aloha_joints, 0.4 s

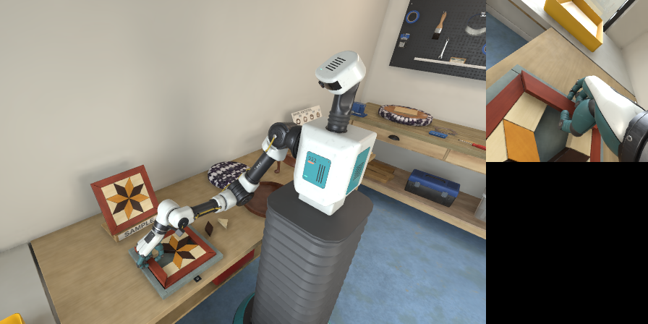R joints 11 23 87 25 -60 0, 507 -369 32, 0 4 -100, 100 -1 0, 14, tips 17 26 107, 18 66 108, 7 45 63, -10 43 56, -22 42 50. Torso joints 383. Base. Camera 781 324 884, -64 -60 -48, -71 70 7
[0.193, 0.396, 1.521, 0.436, -1.051, -0.008, 0.15, 0.017, 0.026, 0.107, 0.018, 0.066, 0.108, 0.007, 0.045, 0.063, -0.010, 0.043, 0.056, -0.022, 0.042, 0.050, 0.383, 0.000, 0.000, 0.000]

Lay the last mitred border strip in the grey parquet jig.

[0.192, 0.388, 1.497, 0.434, -1.028, -0.019, 0.00, 0.017, 0.032, 0.104, 0.019, 0.060, 0.105, 0.007, 0.045, 0.063, -0.010, 0.044, 0.055, -0.022, 0.042, 0.050, 0.383, 0.000, 0.000, 0.000]
